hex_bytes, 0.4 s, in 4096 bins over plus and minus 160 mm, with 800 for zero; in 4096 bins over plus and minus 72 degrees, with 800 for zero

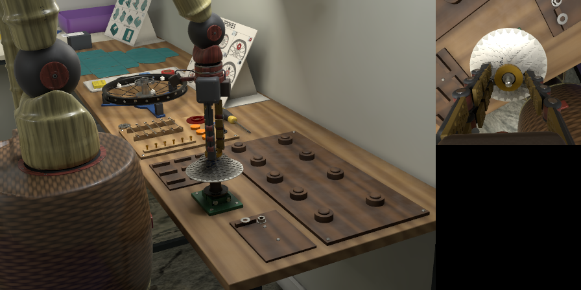R -42 537 1297, -1 100 0, -12 -1 -99, 49. Camera 1487, -2 38 92, 100 6 0

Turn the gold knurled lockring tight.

7F68027F97FD8002D3A06
